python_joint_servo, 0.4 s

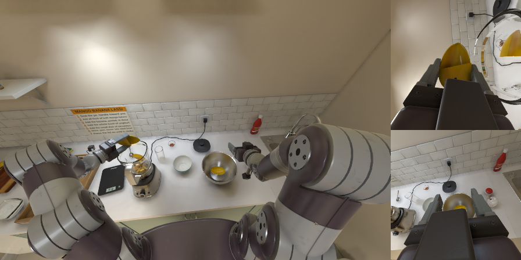R joints 24 -6 17 147 -32 -43 13, 422 -260 1374, 88 0 -48, 0 -100 -1, 71. L joints 41 29 32 90 -83 -76 -71, 538 318 1344, 80 -58 -15, -2 24 -97, 72. Torso joints 990. Base. Head -6 43. Camera 25 -7 1871, 73 -7 -68, -10 -99 0
right.servo_j([0.421, -0.104, 0.305, 2.570, -0.562, -0.749, 0.229])
right.gripper.move(0.071)
left.servo_j([0.712, 0.501, 0.561, 1.574, -1.441, -1.325, -1.248])
left.gripper.move(0.072)
torso.move(0.990)
base.move(0.000, 0.000, 0.000)
head.move(-0.101, 0.751)

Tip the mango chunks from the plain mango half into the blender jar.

left.servo_j([0.716, 0.493, 0.613, 1.542, -1.427, -1.353, -1.559])
left.gripper.move(0.069)
head.move(-0.102, 0.751)
